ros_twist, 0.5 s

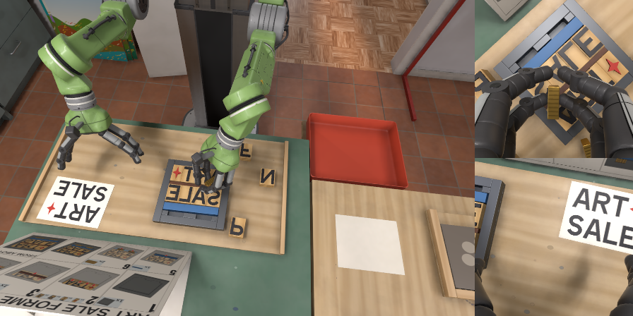R 556 -180 121, 49 12 -86, 22 -97 -1, 126, tips 18 -91 136, 18 90 136, -18 90 136, -18 -90 136. L 568 86 98, 34 -32 -88, -70 -72 0, 4, tips 18 11 145, 18 -9 144, -18 -13 146, -18 13 146. Base. Camera 834 180 751, -47 -3 -88, -12 99 3

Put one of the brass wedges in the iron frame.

right_twist: {linear: {x: 0.001, y: 0.001, z: 0.000}, angular: {x: 0.00, y: 0.00, z: 0.00}}
right_gripper: {position: 0.126}
right_thumb: {thumb_x: 0.000, thumb_y: 0.000, thumb_z: 0.000}
right_index: {index_x: 0.000, index_y: 0.000, index_z: 0.000}
right_middle: {middle_x: 0.000, middle_y: 0.000, middle_z: 0.000}
right_ring: {ring_x: 0.000, ring_y: 0.000, ring_z: 0.000}
left_twist: {linear: {x: 0.121, y: -0.143, z: -0.041}, angular: {x: 0.00, y: 0.00, z: -1.30}}
left_gripper: {position: 0.003}
left_thumb: {thumb_x: 0.000, thumb_y: 0.014, thumb_z: 0.005}
left_index: {index_x: 0.000, index_y: -0.019, index_z: 0.007}
left_middle: {middle_x: 0.000, middle_y: -0.018, middle_z: 0.007}
left_ring: {ring_x: 0.000, ring_y: 0.018, ring_z: 0.007}
cmd_vel: {linear: {x: 0.000, y: 0.000}, angular: {z: 0.000}}
